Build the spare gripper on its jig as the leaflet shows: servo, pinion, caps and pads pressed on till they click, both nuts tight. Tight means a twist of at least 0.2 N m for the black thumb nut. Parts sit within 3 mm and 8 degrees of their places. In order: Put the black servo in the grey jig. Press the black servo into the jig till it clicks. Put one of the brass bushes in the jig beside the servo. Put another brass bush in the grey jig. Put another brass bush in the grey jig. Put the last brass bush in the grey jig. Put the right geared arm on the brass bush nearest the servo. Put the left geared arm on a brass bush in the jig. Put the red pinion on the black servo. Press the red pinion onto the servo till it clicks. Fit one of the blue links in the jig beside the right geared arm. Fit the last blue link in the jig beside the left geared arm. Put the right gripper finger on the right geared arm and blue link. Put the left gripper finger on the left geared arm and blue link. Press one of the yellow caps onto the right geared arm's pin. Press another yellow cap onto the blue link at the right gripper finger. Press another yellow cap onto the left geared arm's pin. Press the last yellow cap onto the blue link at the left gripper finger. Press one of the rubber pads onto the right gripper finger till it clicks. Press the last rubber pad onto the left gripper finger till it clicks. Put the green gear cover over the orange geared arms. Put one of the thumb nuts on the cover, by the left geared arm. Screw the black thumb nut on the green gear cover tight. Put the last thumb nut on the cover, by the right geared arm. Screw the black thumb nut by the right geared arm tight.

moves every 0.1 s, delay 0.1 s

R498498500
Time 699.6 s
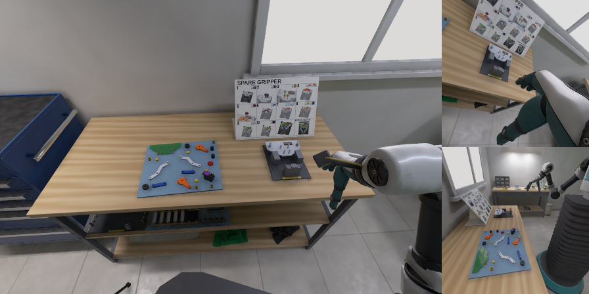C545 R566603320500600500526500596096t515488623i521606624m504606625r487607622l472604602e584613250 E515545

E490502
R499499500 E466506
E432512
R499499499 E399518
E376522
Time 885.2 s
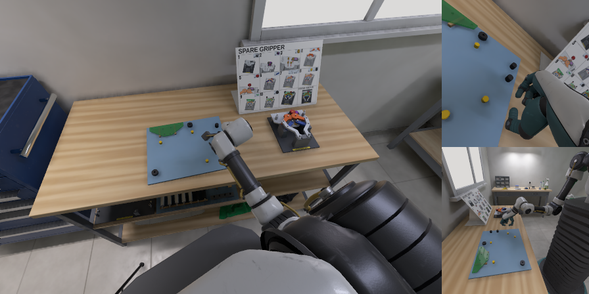C553 R501658375500600505481496598010t517529606i518565608m507543574r490540566l478539560e535627277 E469553

R480506494500488501500
hold
hold
hold
hold
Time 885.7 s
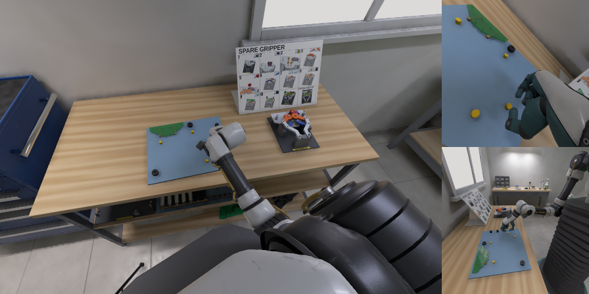C553 R492661373498600504463495593010t517529606i518565608m507543574r490540566l478539560e531628276 E469553

R500505499499500499500
R500511500
R499513500
R499510500
R499506499
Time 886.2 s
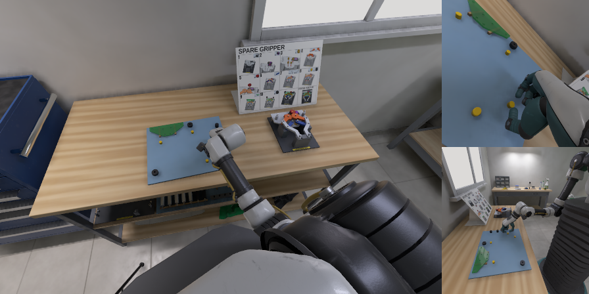C553 R492665373499600503463496593010t517529606i518565608m507543574r490540566l478539560e531628276 E469553

R500504499t500505500i500495500
hold
R500501499i500495500
Ri500495500
Rt500501500i500495500
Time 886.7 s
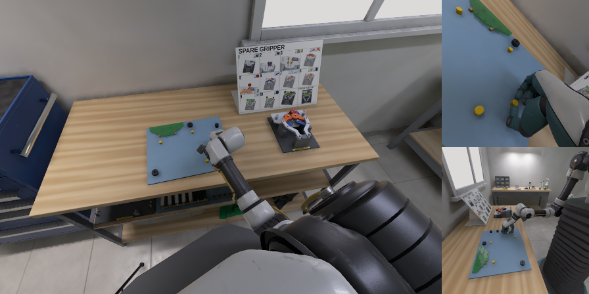C553 R492668373499600503463496593003t517533606i518560608m507543574r490540566l478539560e531628275 E469553

Rt500498500i500499500
Rt500500499i500499499r500500499l501500499
Rt501503498i501497498m500500497r500500497l501500497
R499498499t501505497i501495497
R499495499t501504498m500500497r500500497l501500497
R499490499t500505499i501494498m500500497r500500497l501501497
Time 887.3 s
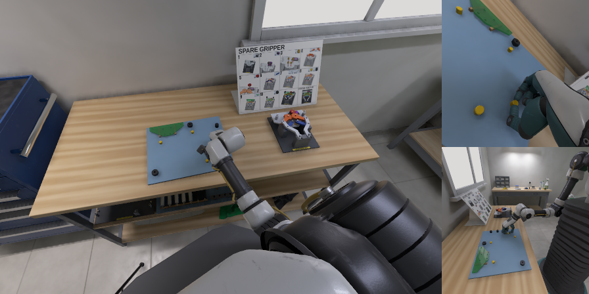C553 R492668373499600503463496593001t518534605i519557607m507543571r490540563l479539557e531628275 E469553

R500486500m500500497
R500485500t500506498m500500497r500500497l500500498
R500490499i501493497m500500497r500501497l500500498
R499495499t501507497m500500497l500500498
hold
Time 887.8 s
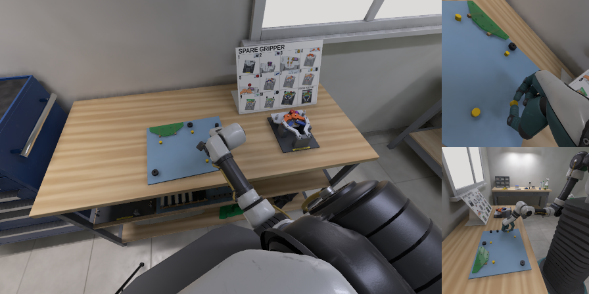C553 R492663373499600504463496593001t518534606i519557608m507543567r490540559l479539554e531628276 E469553

Rm500501497r500501498l500501499
hold
R506496501500502500500
R518492505500505500500m500501499r500501499l500501499
R533488510500509500500
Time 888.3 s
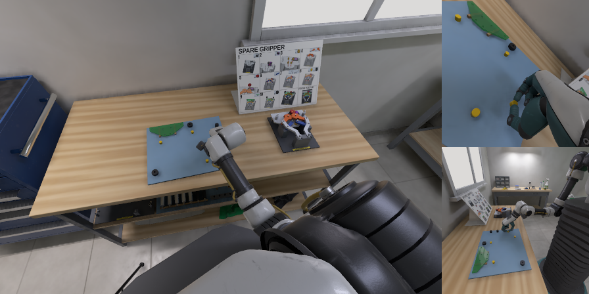C553 R492663373499600503464496593001t518534606i518557609m507544563r490541557l478541552e532628276 E469553

R545485514500513500500
R552483516500515500500
R554482517501515500500
R554483517501515500500
R553484516500515500500
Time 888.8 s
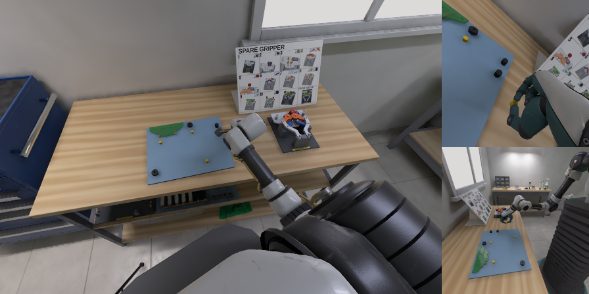C553 R517655381499600504487496599002t518534606i518557609m507545563r490542556l478541551e556621283 E469553

R553484516500515499500
R554484517500515499500
R554486517500515499500
R554486517500515500500
R553488517500516500500
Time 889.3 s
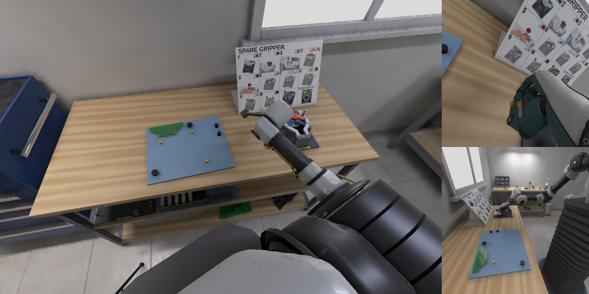C553 R545648390500600504513496599002t518534606i518557609m507545563r490542556l478541551e578606290 E469553

R554489517500516500500
R554493517500516499500
R556496517500515499500
R555501517501515499500
R555502518501516499500
